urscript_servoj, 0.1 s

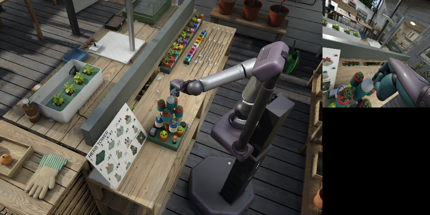R joints 1 -2 60 111 127 -60 -81, 379 279 396, 24 5 -97, 94 -25 22, 0, tips 22 44 81, 17 47 124, 7 43 75, -10 40 66, -23 39 60. Torso joints 703. Base. Camera -344 1018 1461, 48 -44 -75, -65 -76 3
servoj([0.0139, -0.0391, 1.0494, 1.9342, 2.2233, -1.0493, -1.4065])
rq_move(255)
set_thumb([0.022, 0.044, 0.081])
set_index([0.017, 0.047, 0.124])
set_middle([0.007, 0.043, 0.075])
set_ring([-0.010, 0.040, 0.066])
set_little([-0.023, 0.039, 0.060])
set_torso([0.703])
set_base([0.000, 0.000, 0.0000])

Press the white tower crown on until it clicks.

servoj([0.0070, -0.0155, 1.0600, 1.9547, 2.1881, -1.0494, -1.3614])
set_thumb([0.021, 0.044, 0.080])
set_index([0.017, 0.048, 0.125])
set_little([-0.022, 0.039, 0.059])
